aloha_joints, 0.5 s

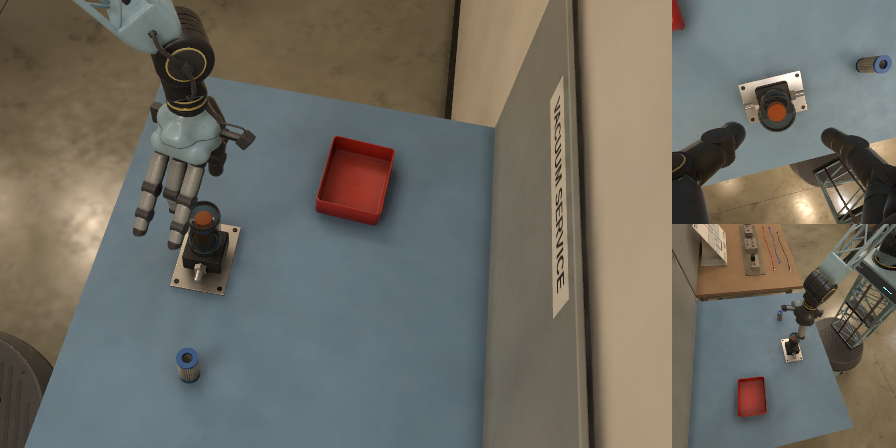R joints -26 34 -16 112 2 34 133, 662 97 1053, 4 -13 -99, -54 -84 9, 78, tips 0 -52 176, 30 125 157, 0 49 178, -30 125 157. Torso joints 643. Camera 675 -633 2078, 16 52 -84, 98 -15 10
[-0.452, 0.590, -0.287, 1.960, 0.035, 0.600, 2.317, 0.51, 0.000, -0.052, 0.176, 0.030, 0.125, 0.157, 0.000, 0.049, 0.178, -0.030, 0.125, 0.157, 0.643]

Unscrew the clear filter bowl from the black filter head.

[-0.481, 0.653, -0.396, 1.959, 0.416, 0.608, 2.784, 0.52, 0.000, -0.052, 0.176, 0.030, 0.125, 0.156, 0.000, 0.049, 0.178, -0.030, 0.125, 0.156, 0.642]
